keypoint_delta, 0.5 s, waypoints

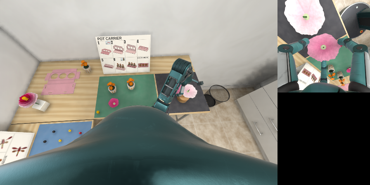R 248 593 342, 0 100 -1, -87 -1 -49, 89, tips 0 -53 153, 45 26 152, -46 26 153. Base. Camera 778, 0 89 45, 100 0 0

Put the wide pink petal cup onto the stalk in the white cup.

R556489529486499496513501508t500502500i497498500m503499500 B500500500
